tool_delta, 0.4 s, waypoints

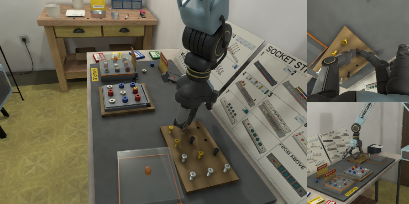R 137 419 440, 2 100 4, 57 -5 82, 9, tips 0 -18 175, 30 116 164, 0 14 177, -30 115 165. Camera 483, 5 61 79, 100 -7 0

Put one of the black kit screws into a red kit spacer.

R511503451500500500491t500507498i500489507m500490496r500488508
